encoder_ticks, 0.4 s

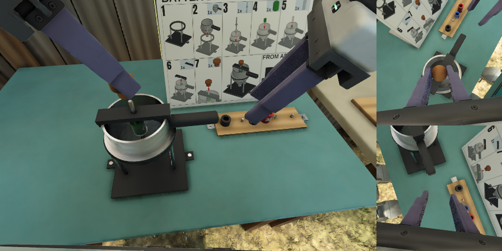R joints 96 49 -62 123 -71 93 9, 363 -114 181, 13 34 -93, 94 -35 0, 49. L joints 106 42 -56 125 -70 101 46, 339 101 246, 29 -28 -91, -70 -72 -1, 34. Torso joints 295. Base. Camera 145 2 397, 61 2 -79, 3 -100 0
3145,2605,1338,3446,1240,3112,2153,49,3253,2524,1416,3473,1252,3200,2576,34,295,0,0,2048

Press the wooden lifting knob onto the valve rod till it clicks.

3145,2606,1338,3446,1239,3111,2153,49,3244,2530,1417,3478,1251,3193,2573,24,295,0,0,2048
